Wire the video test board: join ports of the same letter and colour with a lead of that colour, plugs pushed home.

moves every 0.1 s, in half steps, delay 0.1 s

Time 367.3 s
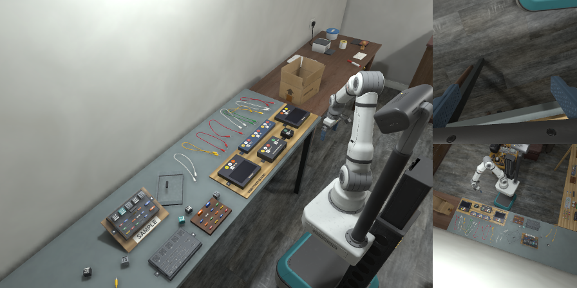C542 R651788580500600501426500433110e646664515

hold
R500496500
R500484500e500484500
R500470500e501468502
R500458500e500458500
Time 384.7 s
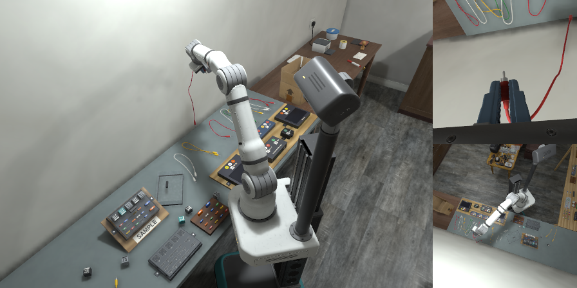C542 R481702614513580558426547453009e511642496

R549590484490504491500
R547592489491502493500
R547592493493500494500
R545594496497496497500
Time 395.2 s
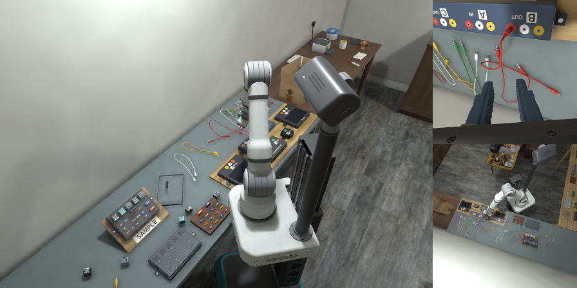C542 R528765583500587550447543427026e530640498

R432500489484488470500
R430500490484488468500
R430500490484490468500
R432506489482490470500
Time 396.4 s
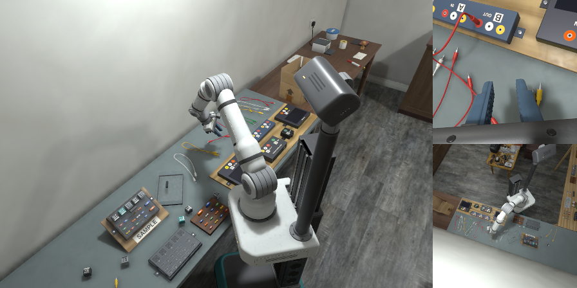C542 R497781578554583510481524405026e494668516

R479560495476508477500
R479558495477508479500
R480558497476508481500
R482554498479510484500
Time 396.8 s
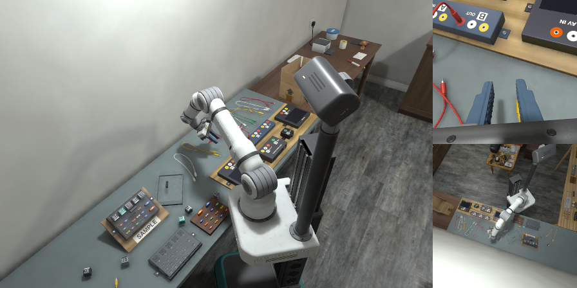C542 R492793578568573492478510403026e486691524

R484548497482510485500
R489536498486506490500
R492524496492504495500
hold
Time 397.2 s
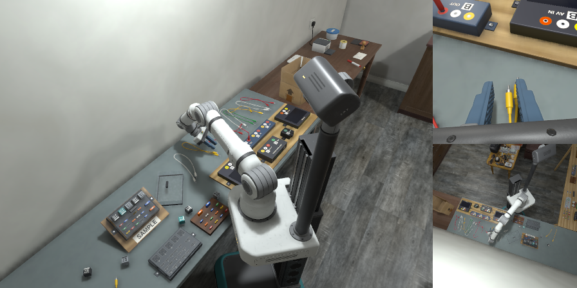C542 R489803577573565479473499404026e483707528

R500502500
hold
hold
R499510498500500500494
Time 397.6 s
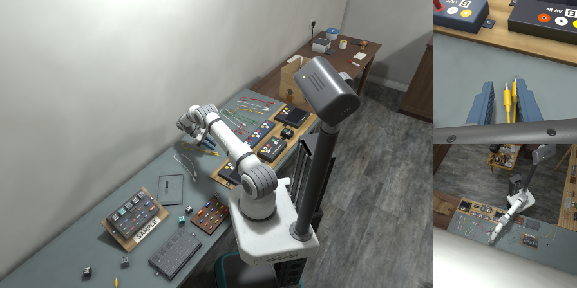C542 R488804577573564478472499404026e482708528

R500520496
R500530494
R500534494
R500532496
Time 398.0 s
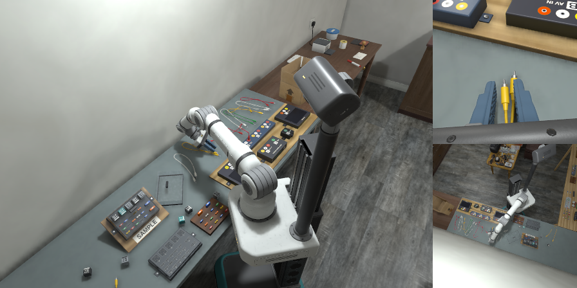C542 R488809576574564478472499404020e482712528

R500526500
R500520500
R502514499
R502508499
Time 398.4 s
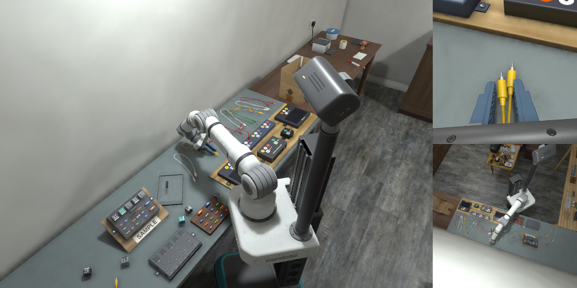C542 R488813576574564478472499404020e482716528

hold
hold
hold
R503504503502500499479
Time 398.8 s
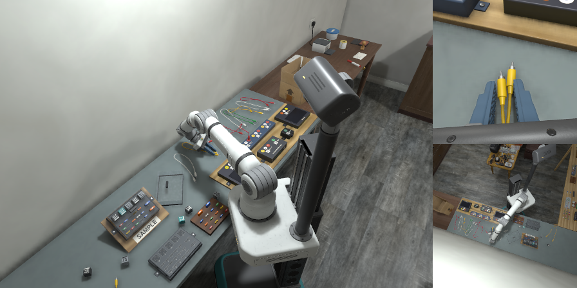C542 R488813576574564478472499404020e482716528

R504504505
hold
R503504503501500502500
hold
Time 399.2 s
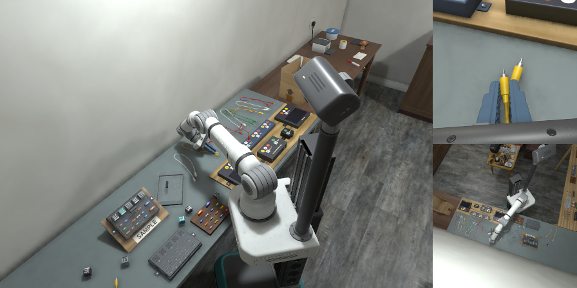C542 R488813577574564478472500404009e482717528

hold
hold
hold
R504498499
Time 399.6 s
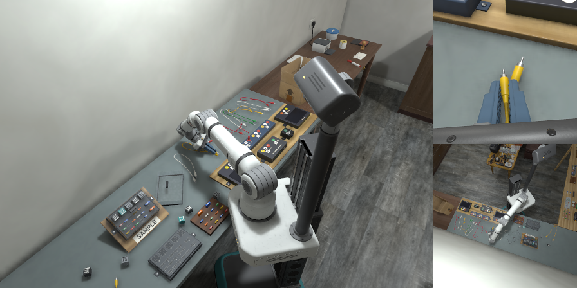C542 R488813577574564478472500404009e482716528

R504488499501498502500
R505470496503494503500
R504452494508490505500
R505440492512484508500
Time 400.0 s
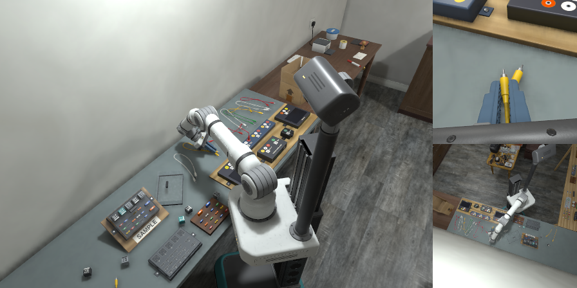C542 R489808576573566483476502403009e482706527

R507436489513480512500
R506434487516478515500
R507436485517478517500
R507440485516480520500
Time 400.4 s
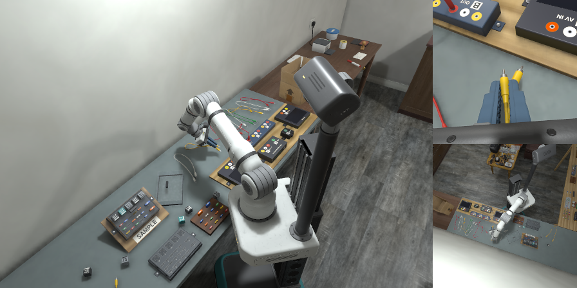C542 R491794573566575503491512401009e485681519

R508442486515482522500
R508442488515484524500
R507444489515484524500
R506444487515486524500
